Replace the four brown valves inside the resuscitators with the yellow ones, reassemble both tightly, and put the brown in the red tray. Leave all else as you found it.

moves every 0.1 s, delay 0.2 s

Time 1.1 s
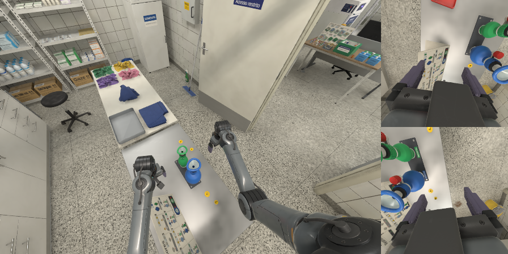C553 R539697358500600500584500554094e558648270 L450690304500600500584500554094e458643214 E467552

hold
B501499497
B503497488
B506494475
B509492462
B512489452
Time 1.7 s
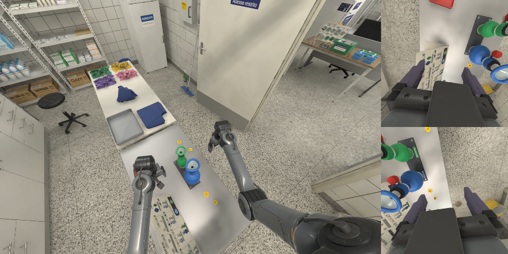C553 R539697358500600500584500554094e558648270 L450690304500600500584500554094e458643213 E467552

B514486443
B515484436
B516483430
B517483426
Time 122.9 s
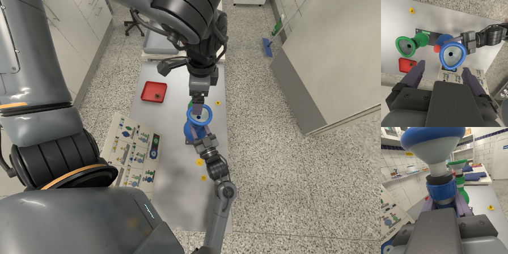C568 R503635313462494592593500538047e510649177 L503594313500600500494500400094e430512327 E549567

R500489500
R500491500
Re495499501
hold
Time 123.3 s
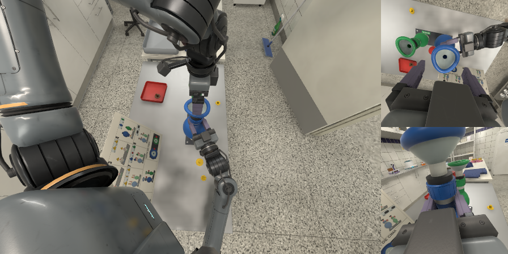C568 R502631316462500593593500538047e510649181 L503594313500600500494500400094e430512327 E549567

hold
R500499500
R500499500
hold
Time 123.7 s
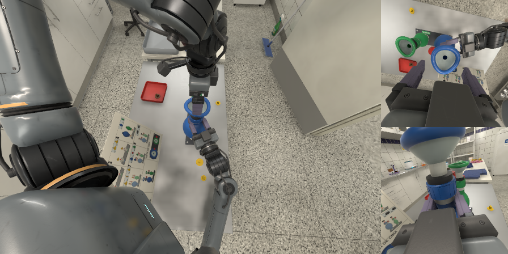C568 R502631316462500593593500538047e509649181 L503594313500600500494500400094e430512327 E549567

hold
R503490500
R509481499
R522483499
R534491498
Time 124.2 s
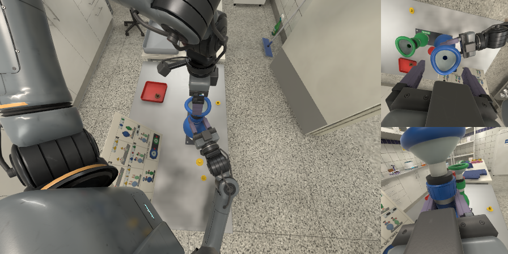C568 R503628316462500593593500538047e509649182 L503594313500600500494500400094e430512327 E549567

R543500497
R548506498
R547508503
R542507509
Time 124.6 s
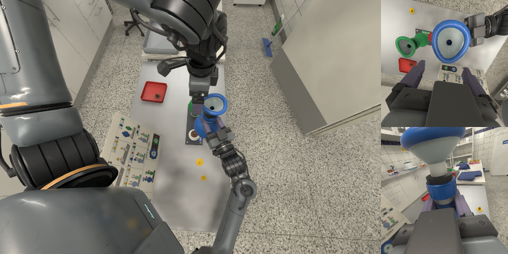C568 R518626315462500593593500538047e519649183 L503594313500600500494500400094e430512327 E549567

R534504520
R527501529
R519497536
R512495537
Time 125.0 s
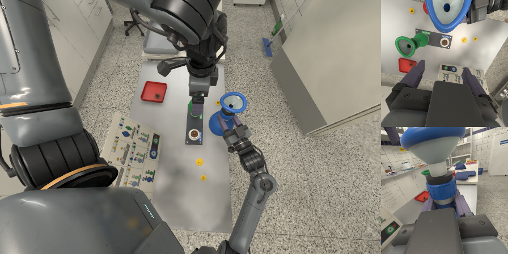C568 R535628321462500592592500538047e532646189 L503594313500600500494500400094e430512327 E549567

R505496528500501500500
R501497516 L500502500500500500460
R500499506 L500514499500501500460
L500528499500502500460
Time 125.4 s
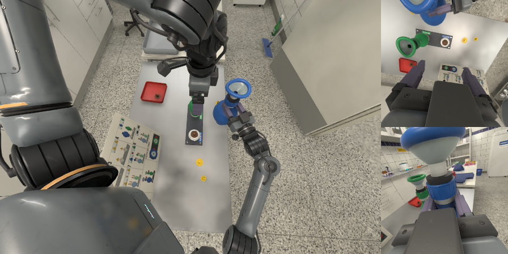C568 R539627334462500593593500538047e538640201 L503594313500600500494500400094e430512327 E549567

L500541500500502500460
L500550501500503499464e512518512
L499555500500504499500e515524514
L499557500500504500500e517534519
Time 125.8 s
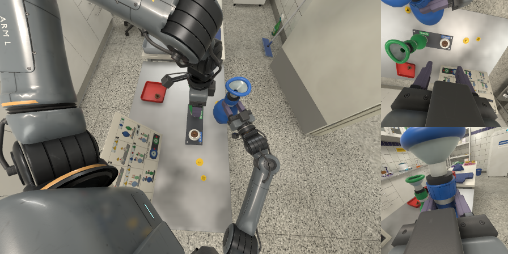C568 R540627335463500593593500537047e538639202 L503611313500600500491500400054e435518332 E549567

L500557500500504500500e517543521
L501557500500505499500e516542517
L500557500501505499500e514544515
L499556500501504500500e514545512
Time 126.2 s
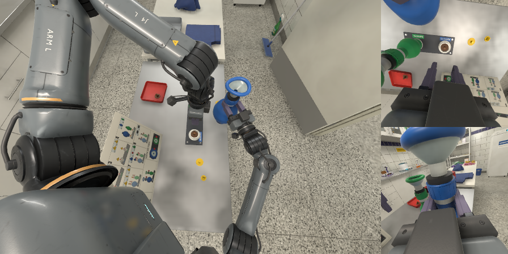C568 R540627335463500593593500537047e538639202 L503633313499600500485499401038e441530338 E549567

L500554500500503500500e511544509
L500549501500503499500e507538506
L500538501e508528502
L500527500e503522502
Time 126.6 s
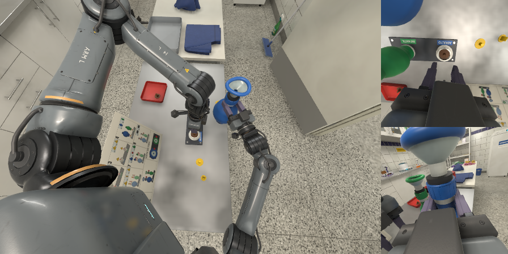C568 R540627335463500593593500537047e538639203 L503660313500600500479500402038e448553344 E549567

L501516500500501500500e499518502
L500509501e499511501
Le500506500
R500499501
